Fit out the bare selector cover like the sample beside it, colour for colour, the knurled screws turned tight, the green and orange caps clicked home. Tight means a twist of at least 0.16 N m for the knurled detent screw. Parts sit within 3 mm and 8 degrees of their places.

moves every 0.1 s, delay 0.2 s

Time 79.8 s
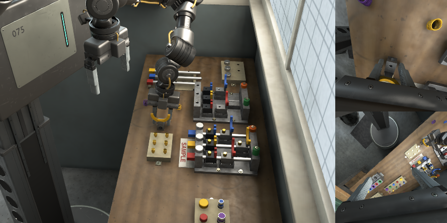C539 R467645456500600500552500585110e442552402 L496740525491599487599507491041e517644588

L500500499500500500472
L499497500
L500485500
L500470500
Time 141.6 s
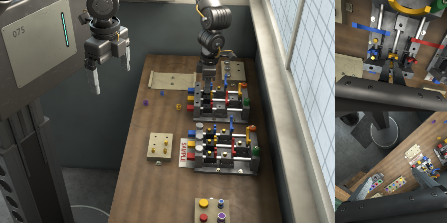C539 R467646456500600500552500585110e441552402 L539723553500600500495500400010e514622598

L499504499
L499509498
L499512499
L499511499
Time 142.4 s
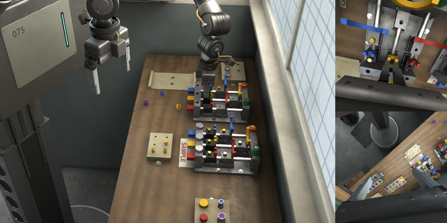C539 R467645456500600500552500585110e441552402 L538729553500600500494500400010e515623596

hold
L499499499500500500513
hold
hold
L500500500
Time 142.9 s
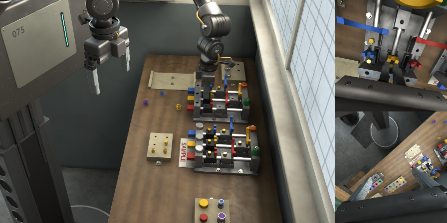C539 R467645456500600500552500585110e441552402 L538730553500600500494500400010e516624596

L500498500
L498489498500498500500
L495479492500494500500
L486480479499484501500e504492496
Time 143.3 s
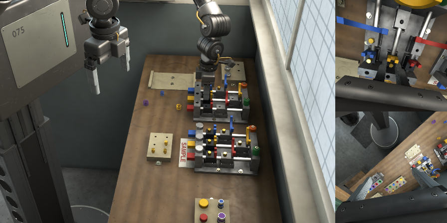C539 R467645456500600500552500585110e441552402 L538730553500600500494500400023e516624596

L476487464498473501500
L470494456498466501500
L469499454497465501500
L469500453497464502500
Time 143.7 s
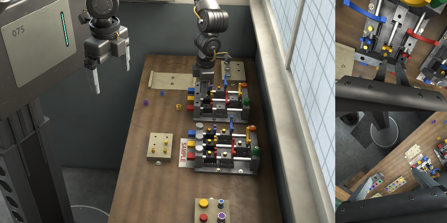C539 R467645456500600500552500585110e442551402 L533723545499600498515498401023e517621595

L469500454497464502500e521505467
L469500454497464503500e522504460
L469500454497464503500e520508456
L469499453497464504500e518510452
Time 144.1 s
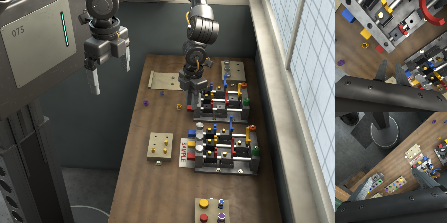C539 R467646456500600500552500585110e442552402 L523722529499600495555496417023e525624583

L469500454497464504503
L469502456497464504500
L471506458498466504500
L479514469498476503500
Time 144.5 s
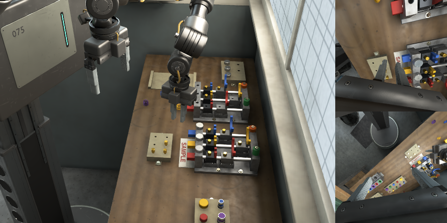C539 R467645456500600500552500585110e441552402 L510722507499599489591496459023e533628565

L488521483499486502500
L495516494
hold
hold
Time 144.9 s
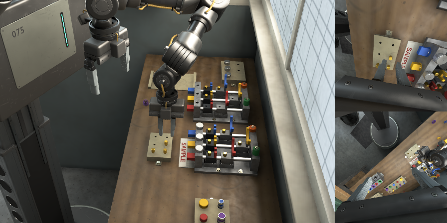C539 R467646456500600500552500585110e441552402 L502726495500599487600499491026e536635549

L500500500
hold
L500505500500500500497
L500513500
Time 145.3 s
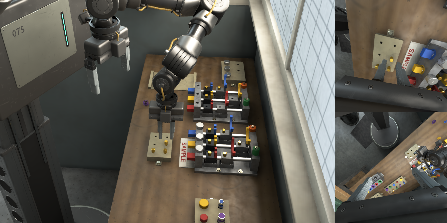C539 R467645456500600500552500585110e441552402 L501729494499599486600500494026e536636548

L500517501
L500515501
L500509500
L500504500
